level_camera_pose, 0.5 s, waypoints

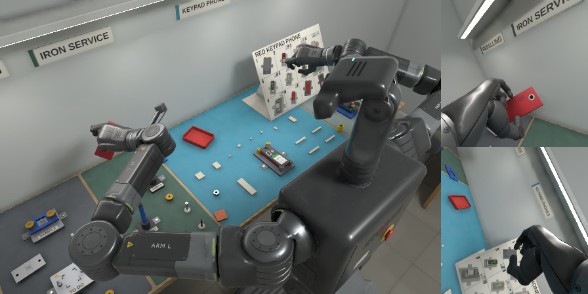R 277 654 1040, -18 83 53, -91 -34 23, 4, tips 17 33 106, 18 61 108, 6 43 74, -10 40 66, -22 39 59. L -326 689 707, -43 79 43, 87 49 -2, 28, tips 16 -17 108, 16 -76 109, 6 -45 63, -10 -43 56, -22 -42 51. Base. Camera 1743, 1 71 70, 100 -1 0
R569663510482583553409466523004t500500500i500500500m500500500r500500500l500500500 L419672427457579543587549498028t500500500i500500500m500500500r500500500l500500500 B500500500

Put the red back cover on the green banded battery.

R570664510482583553409465523004 L419672427456579543587549498013t501495499i501505499m500500501 B457368497
